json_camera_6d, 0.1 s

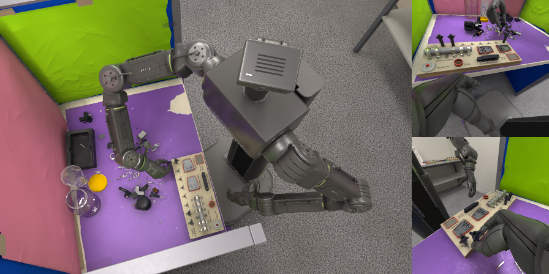R -154 113 1349, 39 -18 90, 61 79 -10, 2, tips 13 28 104, 13 48 105, 5 37 56, -8 35 49, -18 34 45. L 138 206 1368, 5 -37 93, 89 -40 -21, 81, tips 13 10 103, 18 -89 104, 3 -90 105, -11 -90 102, -24 -88 86. Base. Camera 1385, 4 -36 -93
{"right": {"position": [-0.154, 0.113, 1.349], "rotation": [0.691, -0.591, -0.417, 0.610, 0.785, -0.103], "gripper": 0.002, "thumb": [0.013, 0.028, 0.104], "index": [0.013, 0.048, 0.105], "middle": [0.005, 0.037, 0.056], "ring": [-0.008, 0.035, 0.049], "little": [-0.018, 0.034, 0.045]}, "left": {"position": [0.138, 0.206, 1.368], "rotation": [-0.453, -0.836, -0.310, 0.890, -0.403, -0.213], "gripper": 0.081, "thumb": [0.013, 0.010, 0.103], "index": [0.018, -0.089, 0.104], "middle": [0.003, -0.090, 0.105], "ring": [-0.011, -0.090, 0.102], "little": [-0.024, -0.088, 0.086]}, "base": [0.000, 0.000, 0.000]}

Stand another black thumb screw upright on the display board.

{"right": {"position": [-0.119, 0.126, 1.346], "rotation": [0.465, -0.712, -0.527, 0.756, 0.629, -0.183], "gripper": 0.000, "thumb": [0.014, 0.034, 0.102], "index": [0.014, 0.042, 0.104], "middle": [0.005, 0.037, 0.056], "ring": [-0.008, 0.035, 0.049], "little": [-0.018, 0.034, 0.045]}, "left": {"position": [0.138, 0.206, 1.368], "rotation": [-0.452, -0.836, -0.311, 0.890, -0.403, -0.212], "gripper": 0.081, "thumb": [0.013, 0.010, 0.103], "index": [0.018, -0.089, 0.104], "middle": [0.003, -0.090, 0.105], "ring": [-0.011, -0.090, 0.102], "little": [-0.024, -0.088, 0.086]}, "base": [0.000, 0.000, 0.000]}
